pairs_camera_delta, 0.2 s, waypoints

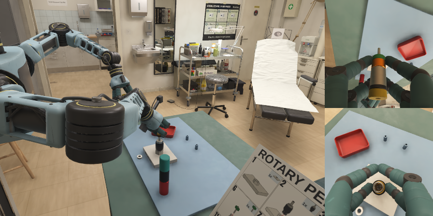R -4 87 811, 39 49 78, 79 27 -55, 0, tips 19 -7 131, 19 5 131, -19 17 131, -19 -17 131. L -166 -22 947, 32 95 2, 75 -27 61, 16, tips 19 16 130, 19 -16 131, -19 -6 130, -19 6 130. Base. Camera 1407, 2 -91 -41

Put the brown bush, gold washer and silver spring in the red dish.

R: position x=+2 y=-30 z=+5 thumb thumb_x=+0 thumb_y=+3 thumb_z=-1 index index_x=+0 index_y=-5 index_z=-2 middle middle_x=+0 middle_y=-4 middle_z=-1 ring ring_x=+0 ring_y=+4 ring_z=-1 | L: position x=+0 y=+0 z=+0 rotation rx=+0.1 ry=+0.0 rz=+0.0 grip=-15 thumb thumb_x=+0 thumb_y=-8 thumb_z=-3 index index_x=+0 index_y=+12 index_z=-5 middle middle_x=+0 middle_y=+10 middle_z=-5 ring ring_x=+0 ring_y=-10 ring_z=-5 | base forward=+0 left=+0 turn_left=+0.0
